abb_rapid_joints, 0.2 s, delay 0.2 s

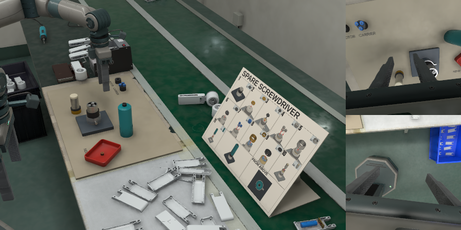R joints 100 64 -76 134 110 -103 73, 408 -309 237, 0 0 -100, 0 -100 0, 128. L joints 94 45 -93 93 94 -90 60, 648 290 128, -1 -1 -100, 22 -98 0, 54. Torso joints 599. Base. Camera 651 -1083 897, 16 81 -56, 98 -19 0
T_ROB_R: MoveAbsJ [100.0,64.1,-75.9,134.5,109.6,-103.1,73.2], vmax, fine, tool0;
T_ROB_R: g_MoveTo 128.0;
T_ROB_L: MoveAbsJ [94.5,44.9,-93.2,92.6,93.7,-89.8,60.3], vmax, fine, tool0;
T_ROB_L: g_MoveTo 53.8;
Set_torso [599.1];
Set_base [0.0,0.0,0.0];

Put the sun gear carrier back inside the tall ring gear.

T_ROB_L: MoveAbsJ [91.7,46.5,-93.6,74.8,91.8,-88.0,40.9], vmax, fine, tool0;
Set_base [0.1,-0.1,0.0];
